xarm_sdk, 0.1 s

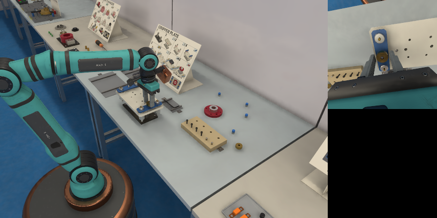R 423 -26 971, 0 0 -100, -30 95 0, 37. Base. Camera 110 -1021 1700, 29 75 -59, 93 -37 -1
arm.set_servo_cartesian([423.3, -25.9, 970.9, 180.0, -0.1, -162.3])
arm.set_gripper_position(290)
base.move(0.0, 0.0, 0.0)

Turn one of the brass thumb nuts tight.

arm.set_servo_cartesian([423.5, -25.5, 971.9, 179.9, -0.1, -122.8])
base.move(0.0, -0.2, 0.0)
